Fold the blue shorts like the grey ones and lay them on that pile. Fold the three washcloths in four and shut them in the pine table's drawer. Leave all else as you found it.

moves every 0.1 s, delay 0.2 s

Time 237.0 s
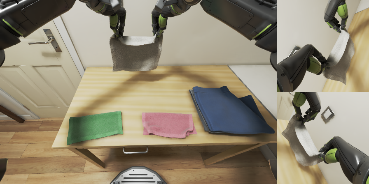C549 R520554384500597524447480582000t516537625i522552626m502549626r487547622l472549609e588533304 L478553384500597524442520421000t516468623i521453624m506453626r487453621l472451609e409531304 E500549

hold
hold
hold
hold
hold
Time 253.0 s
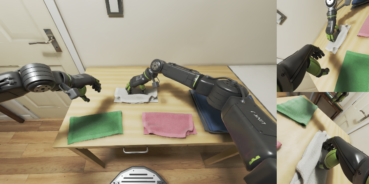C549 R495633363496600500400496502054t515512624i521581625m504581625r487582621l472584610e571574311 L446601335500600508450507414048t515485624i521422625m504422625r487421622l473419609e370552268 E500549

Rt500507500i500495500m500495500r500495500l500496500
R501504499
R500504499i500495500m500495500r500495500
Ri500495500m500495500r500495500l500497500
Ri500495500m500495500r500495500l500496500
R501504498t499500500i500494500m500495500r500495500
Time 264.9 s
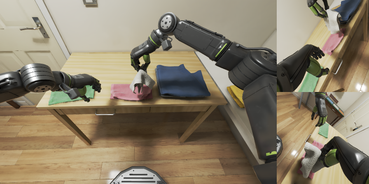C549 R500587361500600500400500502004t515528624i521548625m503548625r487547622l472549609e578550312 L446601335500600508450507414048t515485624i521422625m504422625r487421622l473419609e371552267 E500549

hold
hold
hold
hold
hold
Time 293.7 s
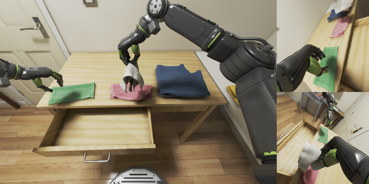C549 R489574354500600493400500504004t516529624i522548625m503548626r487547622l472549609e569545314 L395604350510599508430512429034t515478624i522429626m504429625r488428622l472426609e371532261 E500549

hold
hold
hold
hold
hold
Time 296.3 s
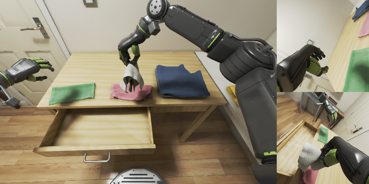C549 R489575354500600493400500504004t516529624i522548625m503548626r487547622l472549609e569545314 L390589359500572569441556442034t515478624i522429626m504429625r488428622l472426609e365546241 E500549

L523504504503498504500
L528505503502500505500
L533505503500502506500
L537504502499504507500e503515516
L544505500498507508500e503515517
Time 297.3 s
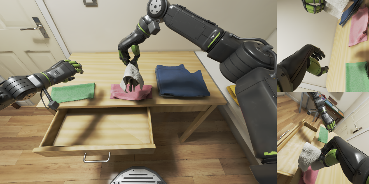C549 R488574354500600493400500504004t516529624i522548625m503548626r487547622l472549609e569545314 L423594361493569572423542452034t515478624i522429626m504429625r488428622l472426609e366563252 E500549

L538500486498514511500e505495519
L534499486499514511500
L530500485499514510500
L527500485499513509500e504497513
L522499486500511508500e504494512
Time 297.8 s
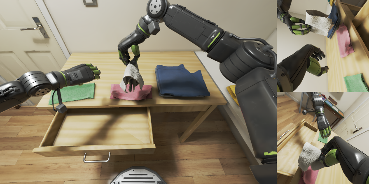C549 R488575354500600493400500504004t516529624i522548625m503548626r487547622l472549609e569545314 L445596354497571571405521476034t515478624i522429626m504429625r488428622l472426609e369563263 E500549

L518499488500509507500e503494510
L514500490499508506500e503495509
L511499492500507505500
L508499494500504503500
L505499496500502502500
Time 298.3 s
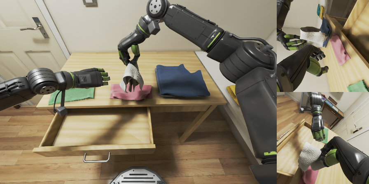C549 R488574354500600493400500504004t516529624i522548625m503548626r487547622l472549609e569545314 L453596348500571571401508492034t515478624i522429626m504429625r488428622l472426609e371561267 E500549

hold
hold
R502499506500503500500 L503498501501500500500t500499500i499504499m500502500r500503500l500502500
R502500513500506500500 L506497503503500501500t500497500i499503499m500501500r500504500l500504500
R502500519500509500500 L510497505504499502500t501487498i499507498m500503499
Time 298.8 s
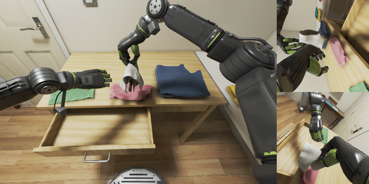C549 R488574355500600493400500504004t516529624i522548625m503548626r487547622l472549609e569545314 L455596348500571571400506494034t515478624i522429626m504429625r488428622l472426609e371561268 E500549

R503500523500512500500 L513497505505499502500t500498500i500501500m500501500
R503500523501513500500 L515496505505499502500t501490498i500505499m500504499
R502500521501513500500 L516496504505500503500t499504501i500498501m500502501
R502500518500513500500 L517496504506500503500t500496499i500501500m500501500
R502500516500512500500 L518496503506499502500t499505502i500497501m500500501
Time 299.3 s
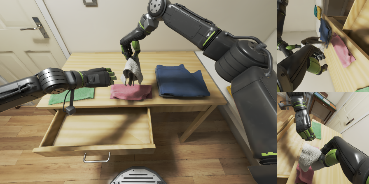C549 R489575366498600493403500524004t515529624i522548625m503548626r487547622l472549609e565544314 L460594351497565576400503493019t516468623i521436624m504433624r488432622l472430609e374563273 E500549

R502499514500510500500t505537484 L520497502507499502500
R502499513501508500500e495495499 L522497502508500502500t500504501
R502499511501507500500 L523497502508500501500
R502499508500506500500 L523498501508500500500
R501500504500504500500 L518500503507500500500
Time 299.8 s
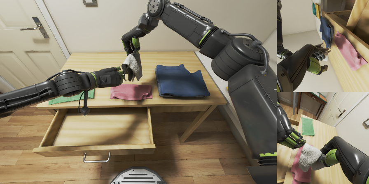C549 R489576375497600493409500542004t514529624i522548625m503549626r487547622l472549609e562543314 L470593353494554584400500493025t515473625i521433625m504433626r488432622l472430609e380568282 E500549

R501499501 L511501506
R501499499500501500500 L505503508502500501500
L503504508
L502503504
L501500501
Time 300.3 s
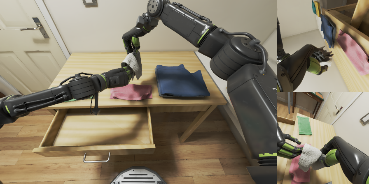C549 R489576377497600493412500547004t513529624i522548625m503549626r487547622l472549609e561542314 L477594357493547588400500492026t515473624i521433625m504433626r488432622l472430609e386574287 E500549

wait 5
R501499498
hold
hold
hold
hold
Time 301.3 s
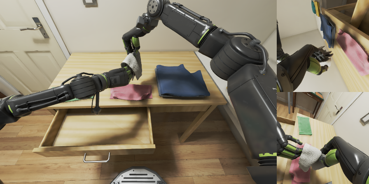C549 R489576377497600493412500547004t513529624i522548625m503549626r487547622l472549609e561543314 L477594358493547588400500493026t515473624i521433625m504433626r488432622l472430609e386574287 E500549

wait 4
L501500501
L501501504
L500502507
L500503509
L500503509
L500503508
L501503508
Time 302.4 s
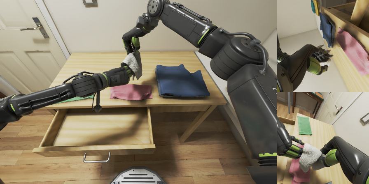C549 R489576377497600493412500547004t513529624i522548625m503549626r487547622l472549609e561543314 L477596361493547588400500493026t515473624i521433625m504433626r488432622l472430609e387575288 E500549

L501502507
L501501505500501500500
L500501504
hold
hold
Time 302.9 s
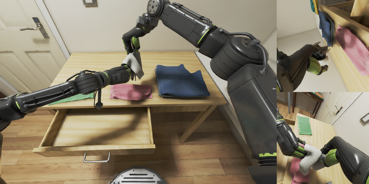C549 R489576377497600493412500547004t513529624i522548625m503549626r487547622l472549609e561542314 L476598366494547588400500493026t515473624i521433625m504433626r488432622l472430609e388575289 E500549

hold
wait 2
Lt500495500i500504500m500506500r500505500l500505500
hold
Lt500495500i500505500m500506500r500505500l500506500
Lt500496500i500505500m500506500r500505500l500506500
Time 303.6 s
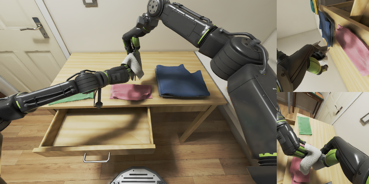C549 R489576377497600493412500547004t513529624i522548625m503549626r487547622l472549609e561542314 L476598366494547588400500493021t515471624i521435625m504436626r488435622l472433609e388575289 E500549

Lt500496500i500505500m500506500r500505500l500506500
Lt500496500i500505500m500506500r500505500l500506500
Lt500496500i500505500m500506499r500505500l500506500
Lt500496500i500505500m500506499r500505500l500506500
Lt500495500i500505500m500506500r500505500l500506500
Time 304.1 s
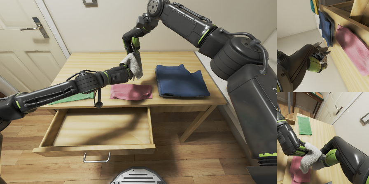C549 R489576377497600493412500547004t513529624i522548625m503549626r487547622l472549609e561543314 L476598366494547588400500493006t515465624i521442625m504445626r488443622l472442610e388575289 E500549

Lt500495500i500506500m500505500r500506500l500506500
Lt500493499i500506499m500505499r500506500
Lt500495499i500507498
Lt501483494i499509497m501506497
Lt503469487i498516493m501510495
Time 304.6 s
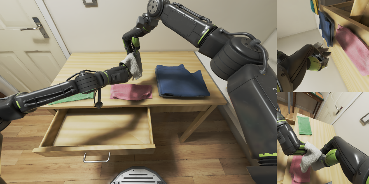C549 R489576377497600493412500547004t513529624i522548625m503549626r487547622l472549609e561543314 L476598366494547588400500493000t515464626i521448626m503450627r487452622l472450610e388575289 E500549

Lt505459478i498522489m502513492
Lm502513493
Lt507460479
hold
hold
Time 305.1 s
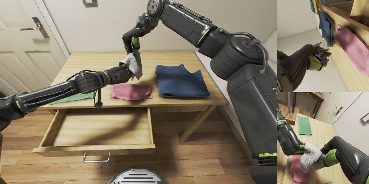C549 R489576377497600493412500547004t513529624i522548625m503549626r487547622l472549609e561543314 L476598366494547588400500493000t515461625i520447626m502451626r488453622l472450610e388575289 E500549

hold
hold
hold
hold
hold
hold
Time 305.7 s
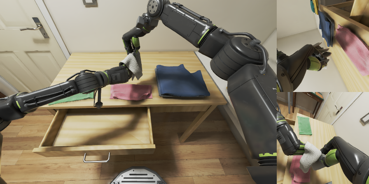C549 R489576377497600493412500547004t513529624i522548625m503549626r487547622l472549609e561543314 L476598366494547588400500494000t515461625i520447626m502451626r488453622l472451610e388575289 E500549

R501492498501500500500 L501491498
R501484496 L501482497499500500500e500485505
R501475495502500500500 L501472497498500500500
R502471495503500500500 L501466496497500500500
R501469495503500500500 L501464495496500500500
R501469495503500500500 L501464496496500500500
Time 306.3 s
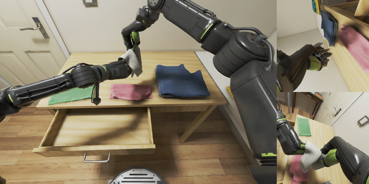C549 R489567376497600496412499547004t513529624i522548625m503549626r487547622l472549609e562538313 L476588365494550587400500493000t515461625i520447626m502451626r488453622l472451610e387567291 E500549

R501469495503500500500 L501465496497499500500
R501469495503500500500 L501465496497499500500
R501469494502500500500e496482494 L502464496497500500500
R501469494502500500500 L501464496497500500500
R501469494503500500500 L501464495497500500500
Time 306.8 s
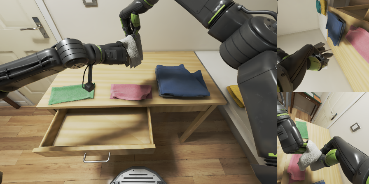C549 R489552374497600501412497547004t513529624i522548625m503549626r487547622l472549609e561532312 L476571364494555583400500493000t515461625i520447626m502451626r488453622l472451610e388557293 E500549

R501470495503500500500 L501465496497500500500
R501472496503500500500 L501467496497500499500
R501475496502500500500 L501471497497500500500
R501480496502500500500 L501477497498500500500
R501486496 L501484497499500500500
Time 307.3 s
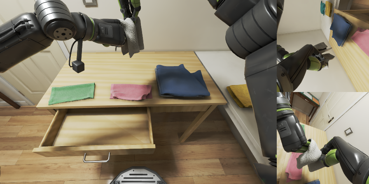C549 R489537372497600506412495547004t513529624i522548625m503549627r487547622l472549609e558523309 L476553362495560580400500493000t515461625i520447626m502451626r488453622l472451610e390547295 E500549

R501493498 L502491498499500500500
hold
R502499499
hold
hold
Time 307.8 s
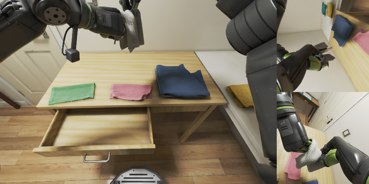C549 R489532372497600507412494547004t513529624i522548625m503549627r487547622l472549609e556520308 L476548361495562579400500493000t515461625i520447626m502451626r488453622l472451610e392543296 E500549

hold
R501499498
Rt506536485
R503498498t505533487i497484492m501491494r500502500l500502501 L500498500499499499500
R505497498501501500500t503517495i499500498m501504497r500508500l498510502 L499496501496498497500
R508495498t502498500i500516501m501515499r499518500l499519501 L499494502493498494500
R510494498501501501500t501492501i499516500m501515500r500520501l501521500 L498493503491497491500e501497500
R511494498501501501500t501489501i499519499m501516499r501513500l502513499 L497493503489496490500
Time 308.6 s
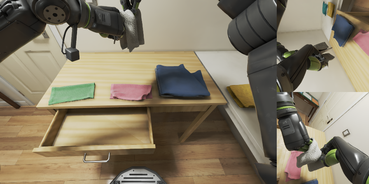C549 R490532372497600508412494547005t514531624i522550625m502551626r487550622l471553610e557520308 L476547362495564577400502492000t515461625i520447626m502451626r488453622l472451610e392543296 E500549

R511495498501501500500t500493501i499512500m501509500r501507500 L497492503489496491500
R512496498501501500500t500498500i500505500m501504500e509497498 L497492503489496491500
R511497498e510498497 L497493504489496490500
R511498498501501500500t500501500 L498494504489496490500
R510498497501501500500i500499500 L498495503489496491500
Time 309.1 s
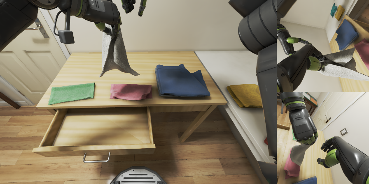C549 R495529372497600509413493548034t515522625i521572625m504571625r487570622l472572610e562519307 L474544363503578563403517483000t515461625i521447626m502451626r488453622l472451610e392542296 E500549

R510499497501502501500 L497495503489496491500
R511499497500502502500 L497494503490495490500
R511500498500502502500 L497495503491493490500
R510501497500503503500 L497496502492492490500
R510502496500503503500 L497496502492492490500
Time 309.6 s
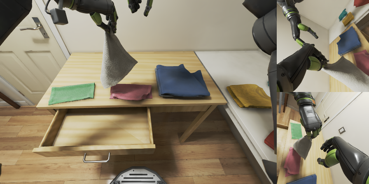C549 R501529371496599511414491551033t515523625i521570625m504571625r487571622l472572610e568519306 L473542365514588546409530471000t515460625i521447626m502451626r488453622l472451610e393543297 E500549

R510503496499503503500 L497496502492492491500
R510504497499503503500 L497496502492491491500
R509505497500503503500 L497496502492491490500
R509506496500503503500 L497497502492492490500
R509507495500503503500 L497497502492492490500
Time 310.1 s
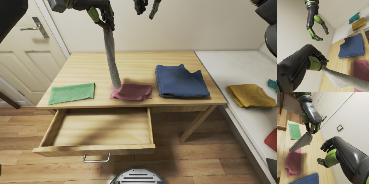C549 R505531370491599510418487556033t515523625i521570625m504571625r487571622l472572610e576522305 L471541367524591535422539452000t515460625i521447626m502451626r488453622l472451610e392544296 E500549

R510508496500503503500 L498497502492491490500
R510508496499503503500 L498498502492491491500
R509508496499503503500 L498498502492492491500
R509509495500503503500 L497498502492492490500
R509510496500503503500 L497498501492491490500e495499495
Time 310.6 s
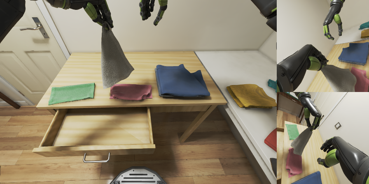C549 R510535369486598511422482560033t515523625i521570625m504571625r487571622l472572610e585526304 L470540368537589526439544434000t514460625i521447626m502451626r488453622l472451610e390545295 E500549

R509510496499503504500 L498498501492491491500
R509510495498504505500e515507494 L498498501492492491500
R510512495498505506500 L499499502491492492500
R510515496498505507500 L499499502490492492500
R510517496497505507500 L499499501490492492500
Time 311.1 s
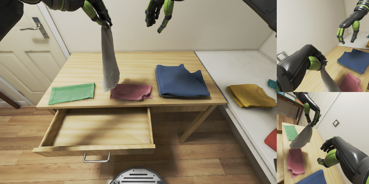C549 R514541367480597510428478565033t515523625i521570625m504571625r487571622l472572610e593531301 L469539369549585519458542419000t514459624i521447626m502451627r488453622l472451610e388545293 E500549

R510518496497506507500 L498499501490491492500
R509519496498506506500 L498498501491491492500
R509521496498505506500 L498498501491491492500
R509522496498505507500 L498499501490492492500
R509522496498505507500 L498500501491492492500
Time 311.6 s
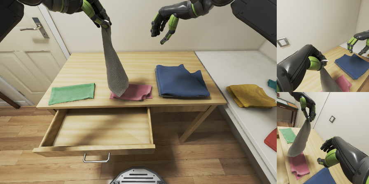C549 R519552365468594509439472574033t515523625i521570625m504571625r487571622l472572610e604540295 L468539371561579512480529407000t514459624i521447626m501450627r488453622l472451610e388545293 E500549

R508521496498505506500e512510490 L499500501492493493500
R506517496498504504500 L500499500493494494500
R505512497499503503500 L500499499495496495500
R503507498 L500499499497497497500
R501503498
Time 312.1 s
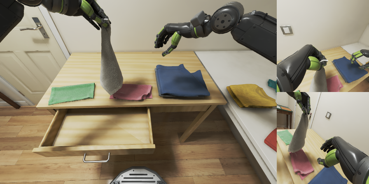C549 R522562364459591509448469580033t515523625i521570625m504571625r487571622l472572610e610545291 L467539371569572508495517402000t514459624i521447626m501450627r488453622l472451610e388545293 E500549

hold
hold
hold
hold
hold
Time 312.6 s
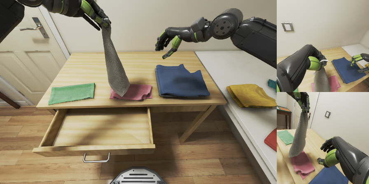C549 R523565364458590509450468581033t515523625i521570625m504571625r487571622l472572610e611546290 L468539372571570508498514401000t514459624i521447626m501450627r488453622l472451610e388545293 E500549

R499499500 L499499498
hold
hold
R500498498500500501500
hold
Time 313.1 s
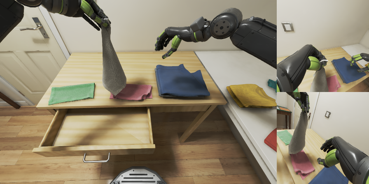C549 R523565364458590509450469581033t515523625i521570625m504571625r487571622l472572610e611546290 L467539371571570508498514401000t514459624i521447626m501450627r488453622l472451610e387545292 E500549

R500499499500500500500
hold
hold
hold
hold
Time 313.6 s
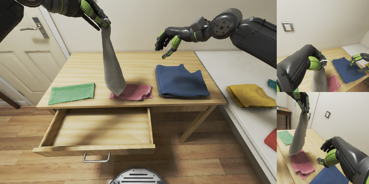C549 R523565364458590509450468581033t515523625i521570625m504571625r487571622l472572610e611546290 L467539371571570508498514401000t514459624i521447626m501450627r488453622l472451610e387545292 E500549

hold
hold
hold
hold
hold
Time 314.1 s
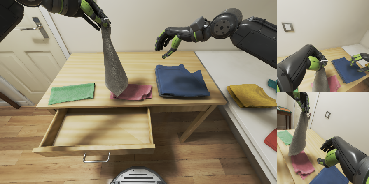C549 R523564364458590509450468581033t515523625i521570625m504571625r487571622l472572610e611546290 L467539371571570508498514401000t514459624i521447626m501450627r488453622l472451610e387545292 E500549

hold
hold
hold
hold
hold
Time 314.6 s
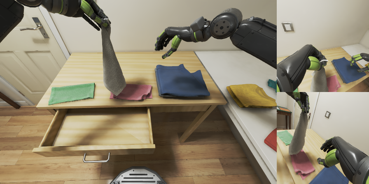C549 R523564364458590509450468581033t515523625i521570625m504571625r487571622l472572610e611546290 L467539371571570508498514401000t514459624i521447626m501450627r488453622l472451610e387545292 E500549

hold
hold
hold
hold
hold
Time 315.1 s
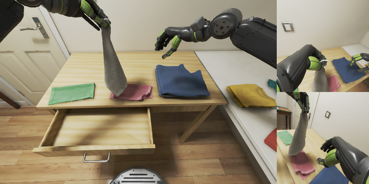C549 R523565364458590509450468581033t515523625i521570625m504571625r487571622l472572610e611546290 L467539371571570508498514401000t514459624i521447626m501450627r488453622l472451610e387545292 E500549

hold
hold
hold
hold
hold
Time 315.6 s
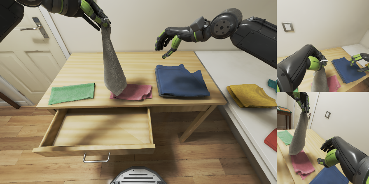C549 R523565364458590509450468581033t515523625i521570625m504571625r487571622l472572610e611546290 L467539371571570508498514401000t514459624i521447626m501450627r488453622l472451610e387545292 E500549

R500500498500500501500 L500498497500503501500
R500502497500500502500 L500497496500507502500
R501504496500500502500 L499498494500510503500
R501506496500500503500 L499498493500512504500
R500506496500500503500 L499497493500513504500
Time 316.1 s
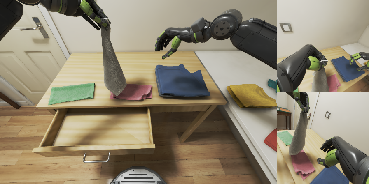C549 R523565364456590509450468581033t515523625i521570625m504571625r487571622l472572610e611547290 L467539371570571505492514401000t514459624i521447626m501450627r488453622l472451610e388545293 E500549

R500505495500500503500 L500497493500514504500
R500505495500500503500 L499498492500514504500
R500506496500500504500 L500498492500513504500
R500506496500499504500 L499497493500513504500
R500505495500499503500 L500498493500513505500
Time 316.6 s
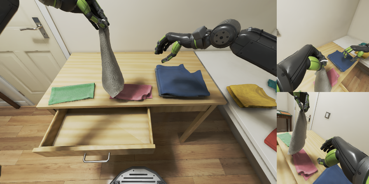C549 R523569362452587509452465581033t515523625i521570625m504571625r487571622l472572610e613550288 L466539367563576488468512406000t514459624i521447626m501450627r488453622l472451610e391545296 E500549

R500505495500500503500 L500498493500513505500
R499505496500500503500 L500498493500513504500
R499505496500500503500 L499498493500513504500e511492506
R499505496500500503500 L499499493500514504500
R500506496500500503500 L499498493500514504500
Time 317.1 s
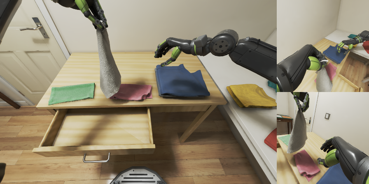C549 R522572360446584508454463580033t515523625i521570625m504571625r487571622l472572610e615553286 L466538363552581474445509417000t514459624i521446626m501450627r488453622l472451610e397543300 E500549

R499505496500500503500 L500498493501513504500
R499504496499500503500 L500498493502513503500i498524489
R498504496499501502500 L500499493502513502500
R498505496499501502500 L499499493502514502500
R498505495499501502500 L499499492503514502500
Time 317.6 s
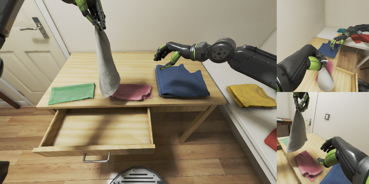C549 R522575358441581508456460581033t515523625i521570625m504571625r487571622l472572610e616556284 L465538359539585464425505434000t514459624i521446626m501450627r488453622l472451610e403540304 E500549

R498505496499501502500 L500499493503513502500
R497505496500501502500 L500499493503514502500
R496505496500501502500 L500499493502514502500
R496504496499501502500 L500500492502513502500
R496504496499501502500 L499500492503513502500
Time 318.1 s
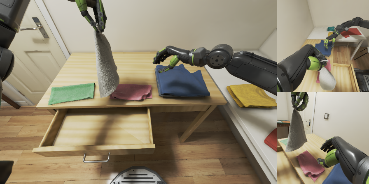C549 R520578357439578508459460582033t515523625i521570625m504571625r487571622l472572610e617558283 L464538356526588460411505455000t514459624i522447627m501450627r488453622l472451610e410537307 E500549

R496504496499501502500 L499499492503514502500
R496504496 L500499493503514502500
R496504496499501502500 L500500493503514502500
R495504496 L499500492502514502500e513490502
R495504496499501502500 L499500492502513502500e509485499
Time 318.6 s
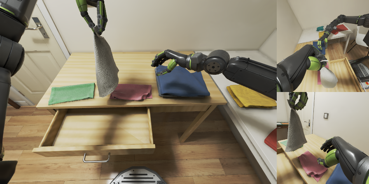C549 R519581355436577508462460583033t515523625i521570625m504571625r487571622l472572610e617559282 L464539353512590459402504480000t514459624i522447627m501450627r488453622l472451610e417535309 E500549

R495504496 L499500493503512502500e506482496
R496504496500501502500 L499500493502511501500e507481496
R496502497 L499499494502508501500e506484497
R497501498 L499499496501506501500e507490497
Le506495499
